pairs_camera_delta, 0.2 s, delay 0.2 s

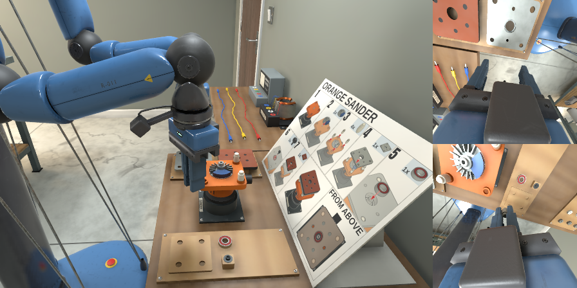R -42 71 518, -1 88 48, 57 40 -72, 12. L -71 -61 828, -2 88 47, -100 1 -7, 68. Base. Camera 443, 2 -88 -47

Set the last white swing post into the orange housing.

R: position x=+15 y=-18 z=+49 rotation rx=+0.3 ry=-11.8 rz=-6.5 grip=-12 | L: position x=+0 y=+0 z=+0 | base forward=+0 left=+0 turn_left=+0.0
